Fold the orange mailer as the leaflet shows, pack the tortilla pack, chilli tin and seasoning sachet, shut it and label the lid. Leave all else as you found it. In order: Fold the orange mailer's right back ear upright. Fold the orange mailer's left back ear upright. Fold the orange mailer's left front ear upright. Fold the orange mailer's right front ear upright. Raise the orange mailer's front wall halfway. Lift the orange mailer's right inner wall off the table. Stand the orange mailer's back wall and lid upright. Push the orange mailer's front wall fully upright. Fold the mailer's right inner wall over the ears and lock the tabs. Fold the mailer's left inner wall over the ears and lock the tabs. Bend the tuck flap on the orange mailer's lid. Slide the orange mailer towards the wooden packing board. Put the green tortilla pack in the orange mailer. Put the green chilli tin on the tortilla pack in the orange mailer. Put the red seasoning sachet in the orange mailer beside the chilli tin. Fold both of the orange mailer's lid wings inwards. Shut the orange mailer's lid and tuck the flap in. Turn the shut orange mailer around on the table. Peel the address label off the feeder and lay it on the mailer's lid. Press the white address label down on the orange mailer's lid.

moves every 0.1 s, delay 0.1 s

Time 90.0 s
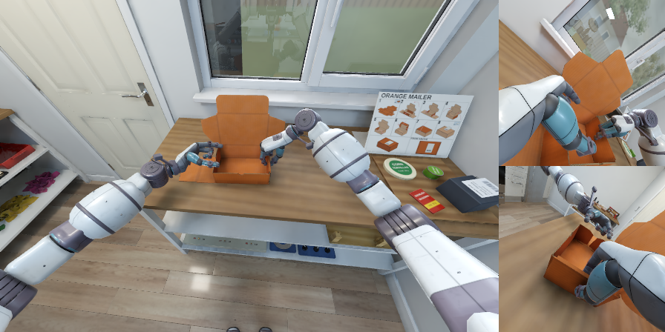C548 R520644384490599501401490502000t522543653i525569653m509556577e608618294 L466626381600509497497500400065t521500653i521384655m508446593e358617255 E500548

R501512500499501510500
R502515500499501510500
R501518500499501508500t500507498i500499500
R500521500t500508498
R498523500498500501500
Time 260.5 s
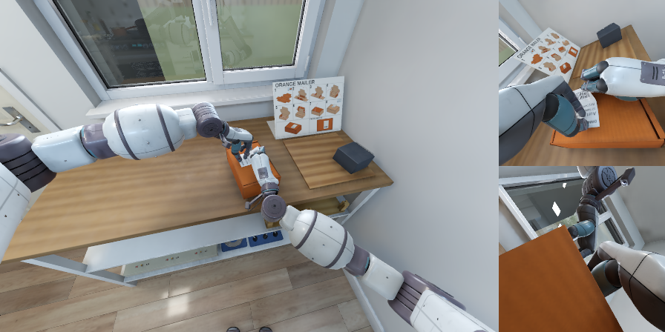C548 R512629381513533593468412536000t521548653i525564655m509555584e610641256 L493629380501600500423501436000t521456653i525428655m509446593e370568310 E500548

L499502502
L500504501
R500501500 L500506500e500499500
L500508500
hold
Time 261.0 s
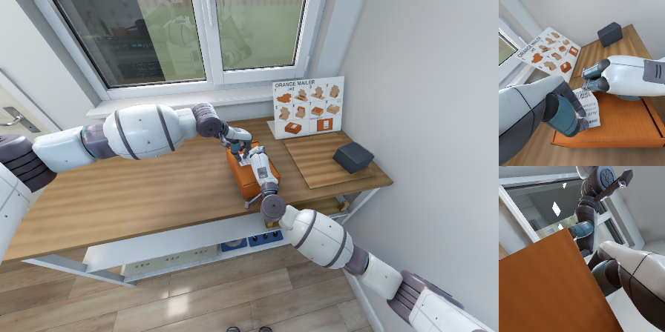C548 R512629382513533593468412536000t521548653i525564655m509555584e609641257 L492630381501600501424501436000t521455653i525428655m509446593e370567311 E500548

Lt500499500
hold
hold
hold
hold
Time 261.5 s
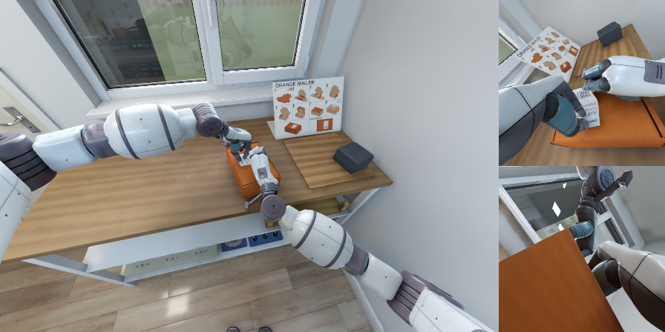C548 R512629382513533593468412536000t521548653i525564655m509555584e609641257 L492630381500600500424500436000t521455653i525428655m509446593e371567311 E500548

R500500502
hold
R500500502 Lt501500500
hold
R500500502
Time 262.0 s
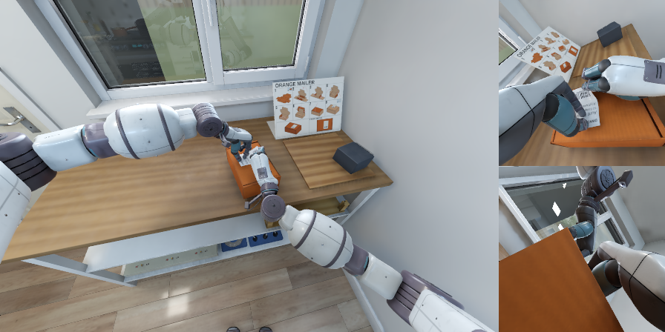C548 R512629382513533593468412536000t521548653i525564655m509555584e609641257 L492630381500600500424500436000t521455653i525428655m509446593e371567311 E500548

hold
R500500502t501502500i500499500 L500507500
Rt500501500i500499500 L500506500
R500499502t500499500i500501500 L500505500
hold
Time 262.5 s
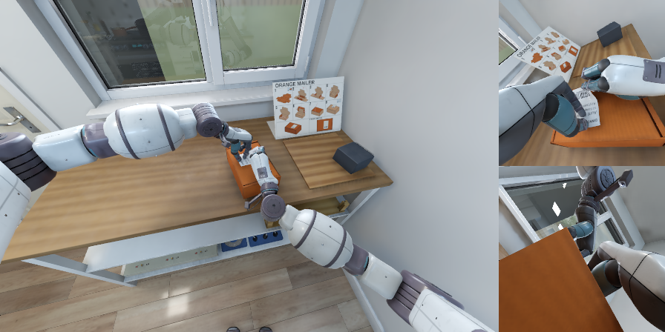C548 R512629382513533593468412536000t521547653i525565655m509555584e609641257 L492630381500600500424500436000t521455653i525428655m509446593e371567311 E500548

R500499501t500501500i500499500
R500499500i500499500
Rt501497500i500502500
Rt501492500i499510500m500500502
Rt501490500i498515501m500499505
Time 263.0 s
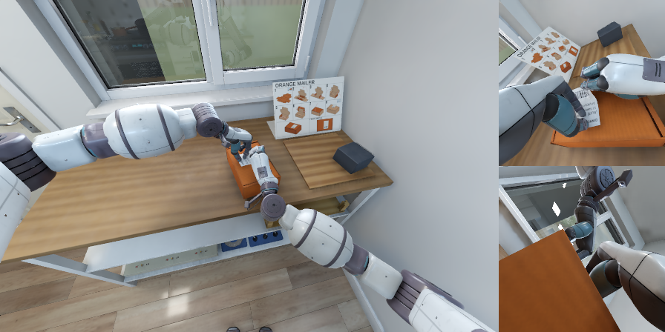C548 R512628382513533593468412536000t521545653i525565655m509555584e609641257 L492630381501600500424501436000t521455653i525428655m509446593e370567311 E500548

Rt500491500i498513501m500499506 Lt500501500
Rt500494499i499503499m500500505
Rt500496499i500498499
Rm500500502 Lt500501501
Rt500499500
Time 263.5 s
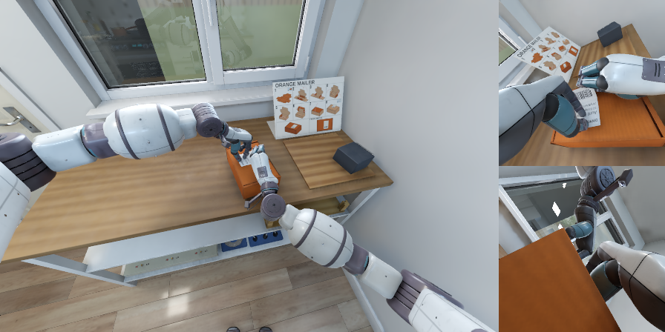C548 R512628382513533593468412536010t522535652i524576655m509554591e609641257 L492630381501600500424501436000t521455653i525428655m509446593e370567310 E500548

R500500498t499501501m500500501
R500500493
R499499488t498503500
R498498483t497503500e504501494
R499496480499500501500t497495500i499505500e506501492
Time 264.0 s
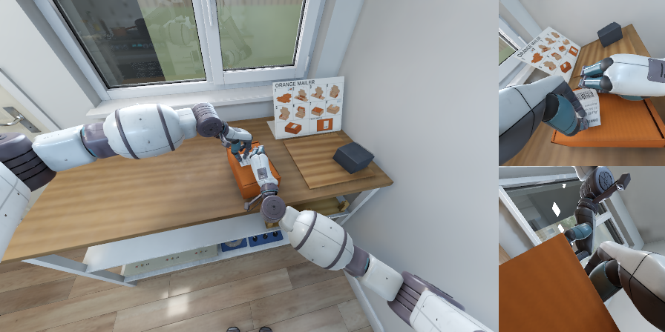C548 R511628379513533593469412536008t522537653i524576655m509554592e610641255 L492630381501600500424501436000t524455654i525428655m509446593e370567310 E500548

R502494479500501502500t500492500i499509500e507500489 Lt497502500
R510488481500502503500t501489500i499511500e509498486
R519483482501502505500t501489500i499511500e514496484
R529479485501502507500t500491500i499509499e521492484
R537478489501503507500t500496500e526487485 Lt496503500
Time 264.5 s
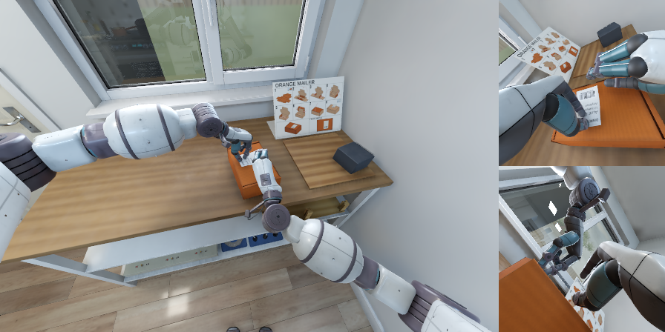C548 R516622368513534593475410536027t521524653i522589655m509554593e617639248 L493630381501600500424501436000t523455653i525428655m509446593e370567310 E500548

R543477494501503506500
R547480497501503506500t500501500
R548481498501502505500 Lt496503501
R549480498501502505500 Lt498499500i500503499
R549480498501502505500 Lt500494499i501507498m500500497
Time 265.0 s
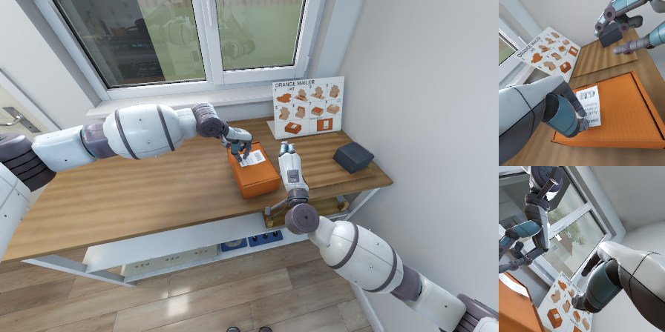C548 R539611365513534593486408536030t521523653i522593654m509554593e634627240 L493630381501600500424501436000t522455653i525428655m509446593e370567310 E500548

R549481499501502505500 Lt499501500i499500500m500499500
R538485499501502503500 Li499497501m500500501
R520492500 Lt498503501
hold
R498501501500501500500 Lt498502501
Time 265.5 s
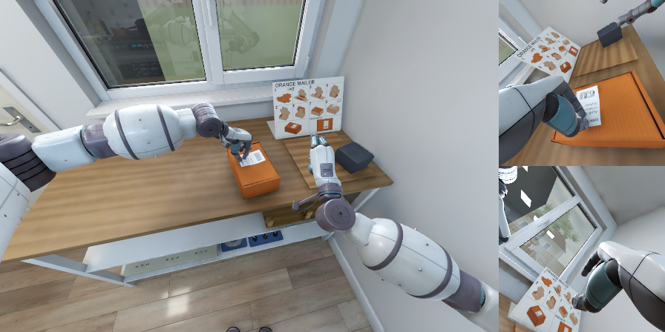C548 R557603364513534593492407535030t521523653i522593654m509554593e645616235 L492630381501600500424501436000t522454653i524429655m509446593e370567310 E500548

Lt497503501
L499499501
L499489501
R500500501 L501484501501496500500t498507500i500497500
L504487501501490500500t501503500i500496500
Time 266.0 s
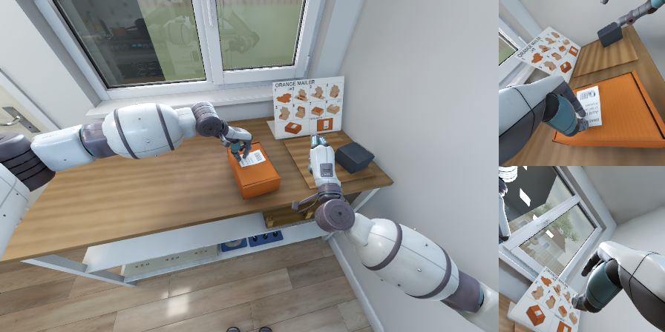C548 R556603364514534593492407535030t521523653i522593654m509554593e644617234 L492627381501600500424501435000t520457654i524429655m509446593e370566310 E500548

L506495501500485500500
L508499502500482500500e509503507
L508500503500481500500e511503508
L507502503500481500500e512505508
L507501503500481500500t500499499
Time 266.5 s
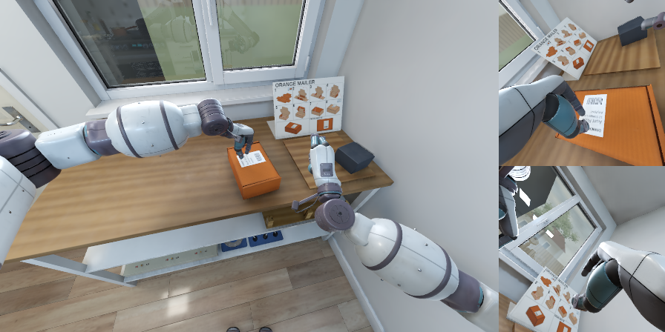C548 R556603364514534593492407535030t521523653i522593654m509554593e644617234 L495625382501600500445501416004t521459654i524425655m509446593e374567313 E500548

L507501502500481501500
L507500502501481501500
L508501502501482501500
L508502503500481501500
L508501503500481501500e521504512
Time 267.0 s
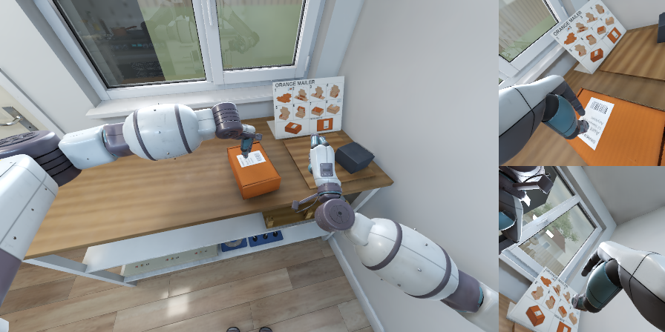C548 R556603364514534593492407535030t521523653i522593654m509554593e644617235 L499625383501600501479501402003t521458653i524425655m509446593e383572318 E500548

L507500503500481501500e521502512
L507500503500481501500e522503512
L507505502500484501500e521507510
L505510501500488501500e516509507
L503514501500493501500e510508503
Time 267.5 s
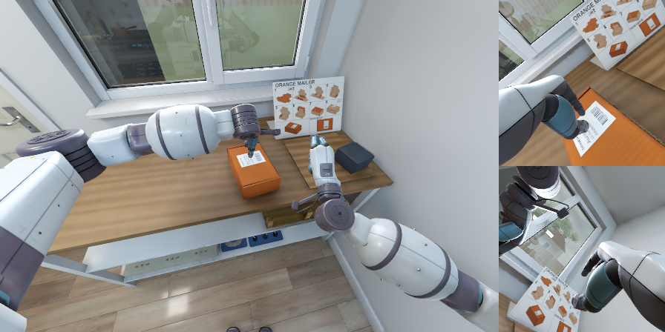C548 R556603364514534593492407535030t521523653i522593654m509554593e644617235 L502626385500600501507501400003t521458653i524425655m509446593e393574323 E500548

R500500500 L501516500500497500500e505508500
L500512500
hold
L500500499
L501491500i499500500
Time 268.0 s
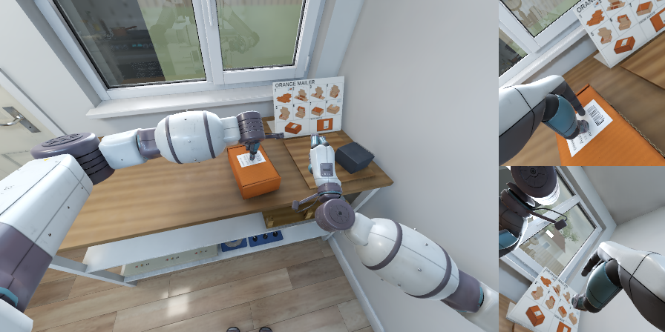C548 R556603364514534593492407535030t521523653i522593654m509554593e644617235 L503630385501600501511501401003t521458653i524425655m509446593e394576323 E500548

L509485503i499501500
L522486508
L527498508e526498512
L521510507
L510515504
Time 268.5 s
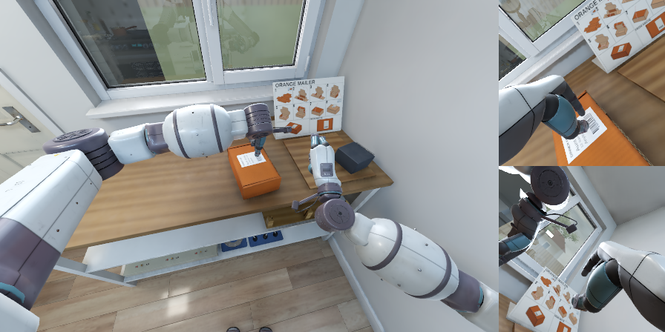C548 R556603364514534593492407535030t521523653i522593654m509554593e644617235 L511627388500600500511500401002t521458653i524425655m509446593e402575327 E500548

L502515501
L500510500
Li500499500
L499500499
L498490499
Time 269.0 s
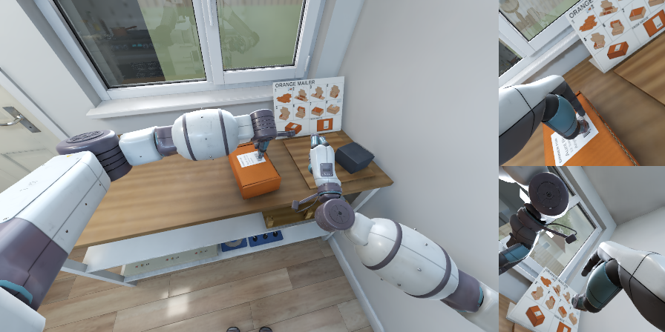C548 R556603364514534593492407535030t521523653i522593654m509554593e644617235 L513630388501600501511501401002t521458653i524425655m509446593e403577327 E500548

L490485497e490490499
L477486492e477489494
L464493487e467494487
L459496486e463497482
L465500489e468497483
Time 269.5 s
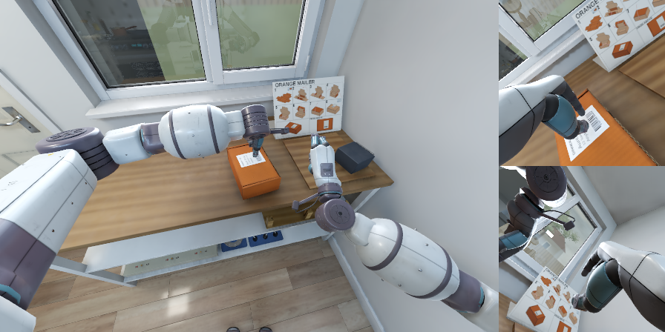C548 R556603364513534593492407535030t521523653i522593654m509554593e644617234 L502625384500600501511501401002t521458653i524425655m509446593e391574322 E500548

L476509492
L488516495
L496515498
L500511500
L500506500
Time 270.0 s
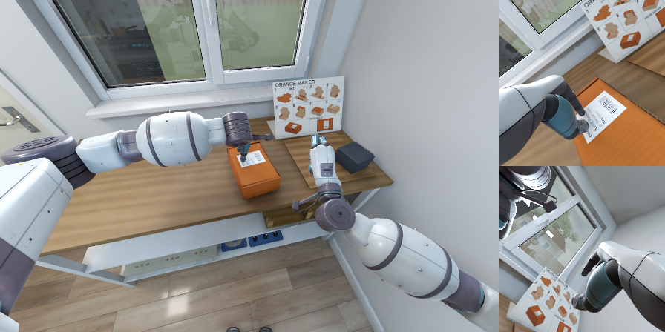C548 R556603364514534593492407535030t521523653i522593654m509554593e644617235 L493630381500600501511501401002t521458653i524425655m509446593e385575318 E500548

hold
Lt501501501
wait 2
Lt501502501
L500500500
L500489500
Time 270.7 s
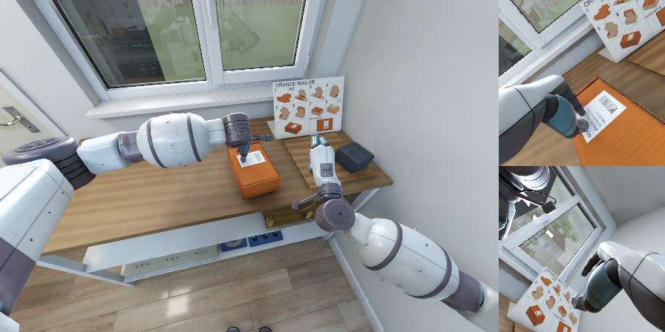C548 R556603364514534593492407535030t521523653i522593654m509554593e644617235 L493629381500600501511501401002t521458653i524425655m509446593e385575318 E500548

L494478501t500507500i499497500
L484471500t500508500i499493500e486482496
L471474498t500509500i499491500e476481489
L462475497t500510500i499489500e469482482
L456475498t500510500i499489500e465483478
